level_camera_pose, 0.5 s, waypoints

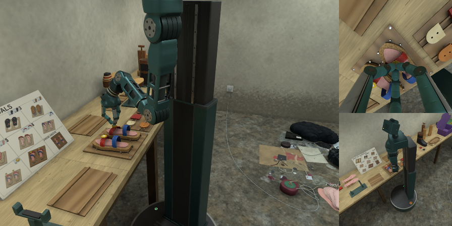R -290 573 1077, 0 100 1, 100 0 0, 4, tips 0 -10 152, 9 5 152, -9 5 152. Base. Camera 1465, 0 44 90, 100 0 0
R428643519500600501600500500004t500500500i500500500m500500500 B500500500

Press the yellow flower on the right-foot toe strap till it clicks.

R428644519500600500600500500004t500499500i499499501m500500501
